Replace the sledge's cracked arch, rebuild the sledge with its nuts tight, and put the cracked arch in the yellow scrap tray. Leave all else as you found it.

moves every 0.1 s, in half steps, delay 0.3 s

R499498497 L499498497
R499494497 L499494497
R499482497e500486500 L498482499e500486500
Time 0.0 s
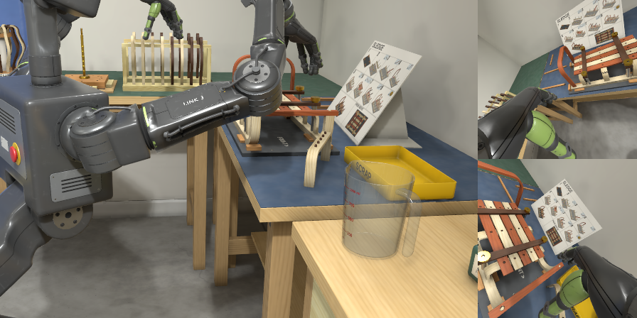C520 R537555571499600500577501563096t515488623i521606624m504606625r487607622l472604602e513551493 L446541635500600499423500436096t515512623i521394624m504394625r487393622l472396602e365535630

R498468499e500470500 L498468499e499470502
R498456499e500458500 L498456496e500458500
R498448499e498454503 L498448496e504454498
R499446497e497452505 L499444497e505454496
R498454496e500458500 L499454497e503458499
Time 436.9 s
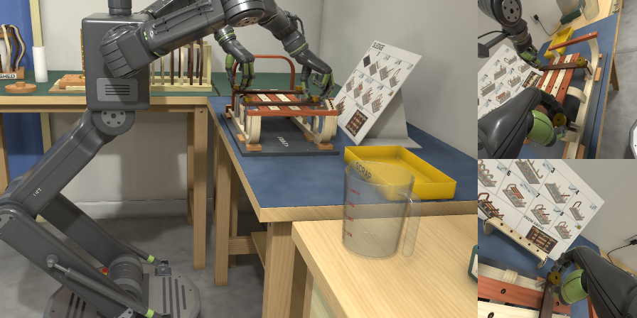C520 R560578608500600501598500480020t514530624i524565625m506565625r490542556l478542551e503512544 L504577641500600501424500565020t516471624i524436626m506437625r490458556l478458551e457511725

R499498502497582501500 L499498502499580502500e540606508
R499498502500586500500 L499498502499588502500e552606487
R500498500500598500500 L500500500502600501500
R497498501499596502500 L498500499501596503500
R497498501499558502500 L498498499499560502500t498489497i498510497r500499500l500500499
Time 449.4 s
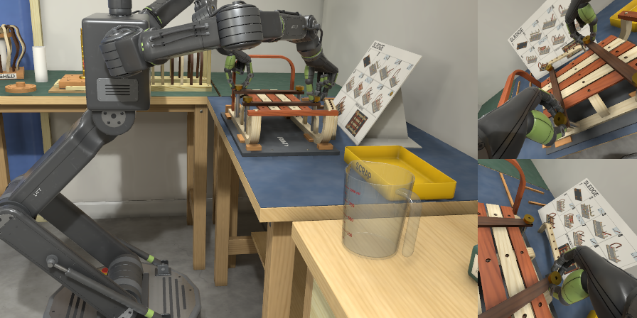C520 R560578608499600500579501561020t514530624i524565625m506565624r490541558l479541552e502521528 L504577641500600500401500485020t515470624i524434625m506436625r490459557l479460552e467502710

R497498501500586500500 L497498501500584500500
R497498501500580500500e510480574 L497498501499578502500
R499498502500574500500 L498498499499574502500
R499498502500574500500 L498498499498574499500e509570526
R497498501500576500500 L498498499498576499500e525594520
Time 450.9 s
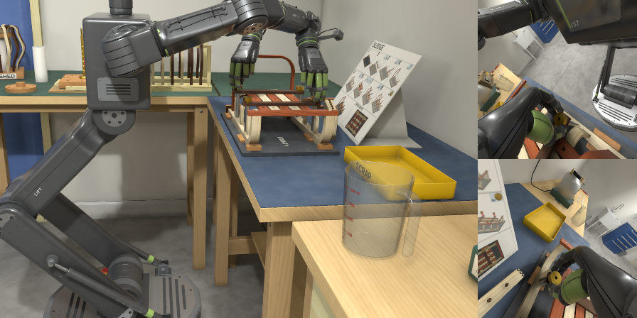C520 R560578609500600499518499402020t515530624i524565625m506565625r490543556l478541551e506519575 L504577641499600500532500595020t515470624i524434625m506436625r490458556l478458550e473541722

hold
hold
R499498497
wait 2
R499498497500498500500t501508498i499495499m500497499 Lt500492498i499505499m500503499
R499498497500490500500t500502500i500499500m500499500 L498498499500492500500t500498500i500501500m500501500
R499498497500454500500t500499500i500502500m500502500e496474463 L498498499500452500500t500502500i500498500m500499500
R499498497500414500500t500497500i500504500m500504500 L498498499501414498500t500503500i500496500m500497500e448470544
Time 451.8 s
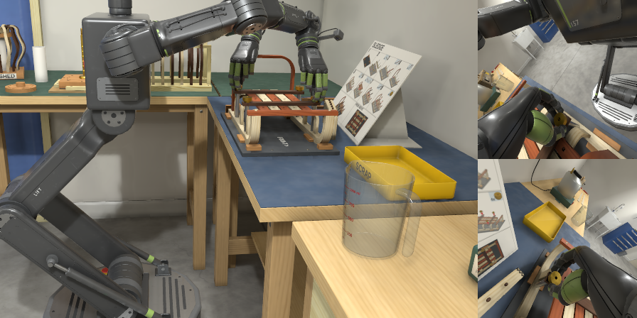C520 R560578609499600500519500402020t515530624i524565625m506565625r490543556l478541551e506519575 L504577641500600500531500595020t514470624i524435625m506436625r490457556l478458550e473541722

R496498495501404498500t500496500i500505500m500504500 L496498499500404500500t501505500i500495500m500494500r500501501l500500501
R495498497502410501500i500503500m500503500 L495496497500408500500t501505500m500494500r500502503l500501503
R498498496502414501500m500502500e494486421 L498498496500414500500m500495499r500503504l501503504
R499498497502418501500t500498500r500499502l501498502 L499498497500418500500m500499500r500501506l500501504
R499498497501418498500m500501500r500498506l500498505 L499498497500418500500l500500502e501460491
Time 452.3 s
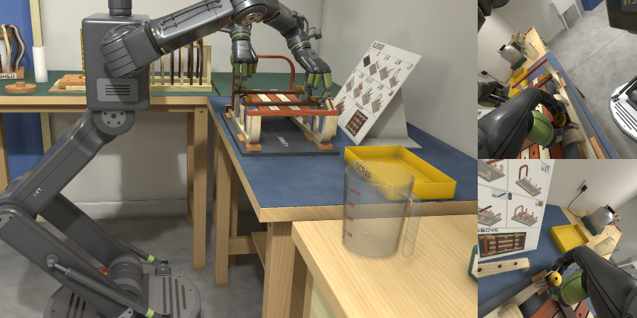C520 R560578609499600500577500436030t515525624i524570625m506569625r490543556l478541551e505512558 L504577642500600501464499593031t514476624i524429626m506430626r490458557l478459552e463534730

R497498498501418498500r500499505l500499504 L498498496500416500500r500501503l501500502e514450476
R497498498502414501500l500501504 L498498496500410500500r500500502l501500502
R498498496502408501500r500500502l501500504e491530428 L498498496500406500500r500500502
R501498496500410500500r500500502l501499504 L499498497500408500500r500500502l500500502
R499498497500416500500r500500502 L498498499500414500500
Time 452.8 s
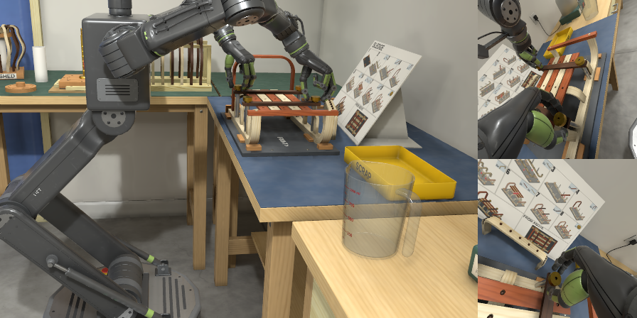C520 R560578608499600500600501510032t515523624i524570625m506571625r490541561l478540555e503514537 L504577641500600500408499540033t515477624i524429626m506429626r490460564l479460556e464523726

R498498499502420501500r500500502 L498498499500418500500l500500502e547464421
R500498500501418498500r500500502e512564482 L498498499502418501500
R500498500501418498500e518578495 L498498499502418501500
R499500497500418500500r500499501 L497498498502418501500l501501500e521454417
R498500499500414500500r500499501 L498498499500414500500e506438414
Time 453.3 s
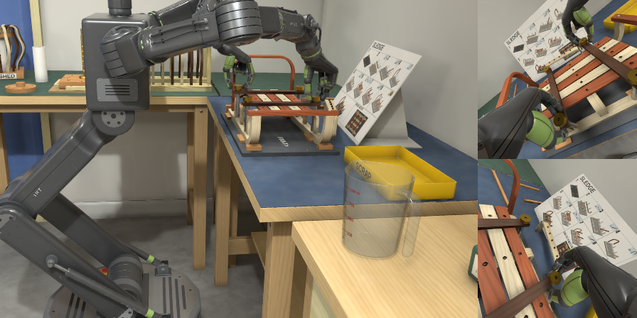C520 R560578608499600500563501578032t515523624i524570625m506571625r490541564l479539559e503526526 L504577641500600499408500462033t515477624i524429626m506429626r490460566l478460559e477513706

R496498502500404500500 L497498501501406498500e505456419
R498498503501404498500 L499498502500406500500e504470427
R498498503501416498500 L499498502500418500500e501476442
R499496502498428499500 L499498502500428500500e496478453
R499498502498432499500 L496498502500434500500e497484462
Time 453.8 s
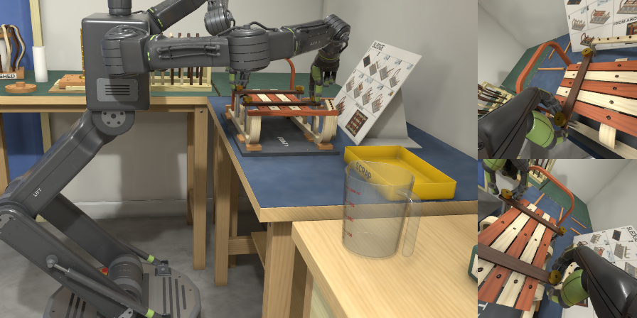C520 R560578608499600500485499599032t515523624i524570625m506571625r490540566l479539559e510538538 L504577640500600500466500406033t515477624i524429626m506429626r490460566l479461559e480502685

R496498502498454499500 L497498501500456500500
R496496502498482499500 L499498502500482500500
Le497498498
hold
R497498498
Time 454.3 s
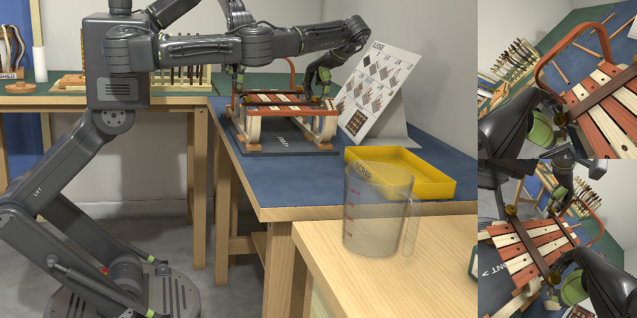C520 R560578608499600500440499580032t515523624i524570625m506571625r490540566l479539559e512538559 L504577641500600501514501401033t515477624i524429626m506429626r490460566l479461559e480499676

hold
hold
hold
R495498504 L498498503
hold
L498498503
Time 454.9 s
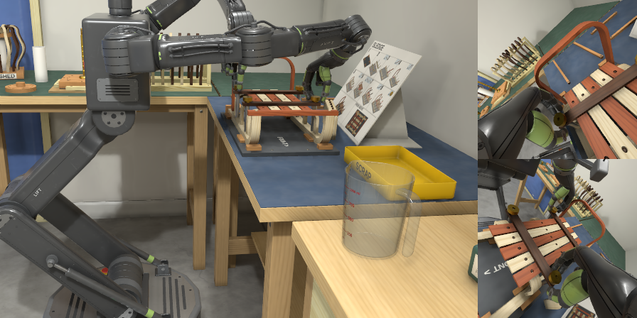C520 R561578608499600500441499581032t515523624i524570625m506571625r490540566l479539559e512538559 L504577641500600501513501401033t515477624i524429626m506429626r490460566l479461559e479498676

hold
hold
Rt500509500i500491500m500490500 Lt500491500i500510500m500510500
R496498502500502500500t500511500i500488500m500488500 L497498501498502499500t500489500i500513500m500512500
Rt500511500i500489500m500489500 Lt500489500i500511499m500511499
R496498499500508500500t500502499i499500499m500500499 L497498501500508500500t500499500i500502500m500502499
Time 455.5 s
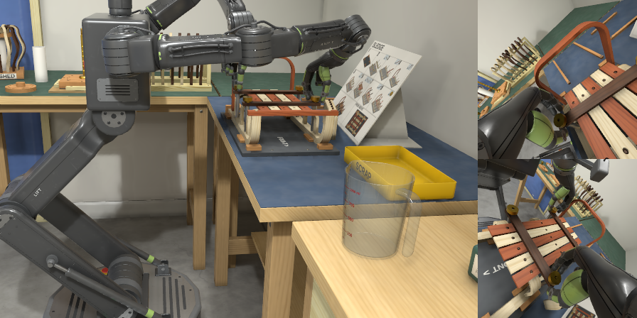C520 R560578608499600500441499581031t515524624i524570625m506570625r490540566l479539559e512538559 L504577641500600501513501401033t515477624i524429626m506429626r490460566l479461559e479498676

R498500499500532500500t501509497i498499498m500499497r500501498l500501498 L497500501500532500500t501493498i499503499m500504498r500500499
R497500498500558500500t502515494i498496497m499496496r500500497l501500497 L498500499500558500500t501487496i498505498m500506497r500500497l500500498
R497498498501570498500t502513496r500500497l501500497 L497498498500570500500t501484495i498507497m500507497l501500497
R496498499501580498500t502513496i499492498m500492497r500500497l501500497e481490407 L497498501500580500500t500485495r500500497
R496496502500590500500i499491498m500492498r500500497e471472412 L496498502500590500500r500500497l501499497
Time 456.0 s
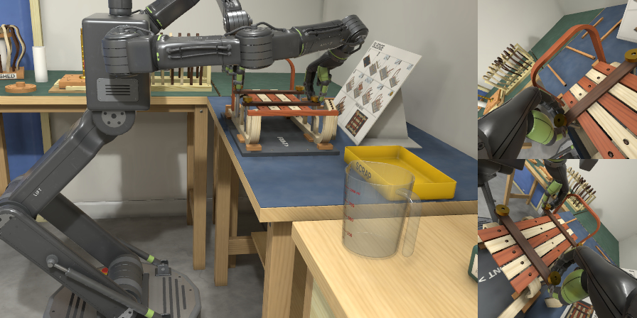C520 R560578608499600499461500592021t515529624i524565625m506565625r490541564l479539558e511539548 L504577641500600500490500401020t516472625i524438626m506437626r490460565l479461559e478497679

R496496502500594500500r500500497l500500498 L496498502500594500500t499487496r500500497
R496498502500588500500i499492498r500501497l500500498e474458453 L496498502498586499500t499486496r500500497l500500498
R497498501500584500500 L498498503498582499500r500499497l500500498e471512574
R497498501500580500500r500501498l500501498 L498498503500580500500
R497498501500580500500t501512497i499494498m500494497r500501498 L498498503500578500500
